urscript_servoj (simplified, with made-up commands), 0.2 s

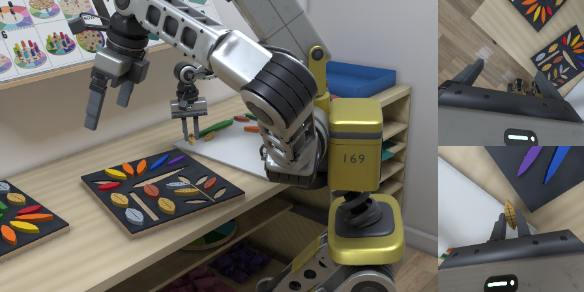R joints 101 67 -100 103 -86 90 -75, 429 -343 69, 1 -1 -100, 94 35 0, 21. L joints 7 131 30 100 -49 89 -156, 365 319 386, 40 -2 -91, -5 -100 0, 110. Torso joints 281. Base. Camera -46 1120 668, 24 -89 -38, -97 -23 -7
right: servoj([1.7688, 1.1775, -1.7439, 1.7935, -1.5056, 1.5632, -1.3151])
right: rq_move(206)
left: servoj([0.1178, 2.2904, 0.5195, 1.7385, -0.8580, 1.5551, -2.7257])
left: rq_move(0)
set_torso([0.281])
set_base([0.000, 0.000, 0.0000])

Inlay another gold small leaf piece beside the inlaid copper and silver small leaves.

right: servoj([1.7604, 1.1350, -1.7299, 1.9151, -1.4894, 1.5593, -1.0290])
right: rq_move(226)
left: servoj([0.1185, 2.2887, 0.5187, 1.7412, -0.8590, 1.5538, -2.7249])
